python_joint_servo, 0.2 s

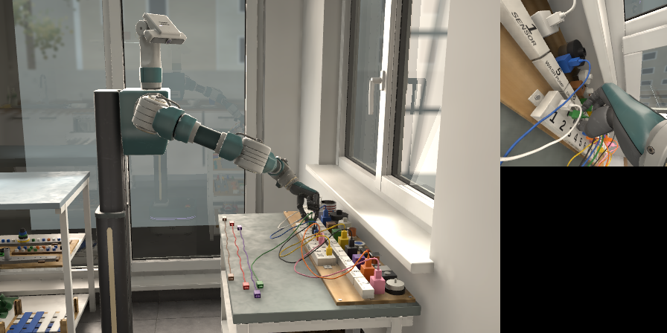R joints 69 13 -99 78 25 -89 66, 613 -45 874, 2 -55 -84, 100 0 3, 5, tips 16 32 124, 16 60 125, 6 45 64, -10 42 57, -22 42 52. Torso joints 766. Base. Camera 187 -1806 1434, 11 97 -20, 99 -11 1
arm.servo_j([1.205, 0.235, -1.725, 1.356, 0.428, -1.553, 1.148])
arm.gripper.move(0.005)
arm.move_thumb(0.016, 0.032, 0.124)
arm.move_index(0.016, 0.060, 0.125)
arm.move_middle(0.006, 0.045, 0.064)
arm.move_ring(-0.010, 0.042, 0.057)
arm.move_little(-0.022, 0.042, 0.052)
torso.move(0.766)
base.move(0.000, 0.000, 0.000)

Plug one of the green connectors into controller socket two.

arm.servo_j([1.197, 0.199, -1.748, 1.318, 0.404, -1.582, 1.146])
arm.gripper.move(0.000)
arm.move_thumb(0.015, 0.039, 0.122)
arm.move_index(0.017, 0.054, 0.123)
arm.move_middle(0.007, 0.045, 0.063)
